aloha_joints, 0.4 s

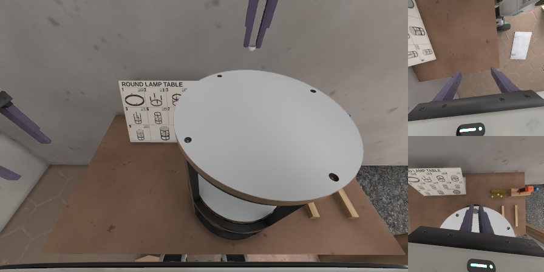R joints 126 20 -94 74 106 -100 65, 530 -110 1120, 27 -5 -96, -19 -98 0, 15. L joints 85 86 -68 116 97 -106 -62, 347 420 931, 0 0 -100, -100 4 0, 90. Torso joints 279. Base. Head 0 50. Camera 147 0 1243, 64 0 -77, 0 -100 0
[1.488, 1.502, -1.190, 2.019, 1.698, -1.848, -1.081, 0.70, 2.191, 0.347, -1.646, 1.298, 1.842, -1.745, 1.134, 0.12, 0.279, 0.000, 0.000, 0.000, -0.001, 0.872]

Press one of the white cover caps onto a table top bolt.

[1.489, 1.502, -1.189, 2.019, 1.699, -1.848, -1.081, 0.70, 2.157, 0.231, -1.639, 1.328, 1.846, -1.685, 1.253, 0.00, 0.279, 0.000, 0.000, 0.000, 0.000, 0.872]
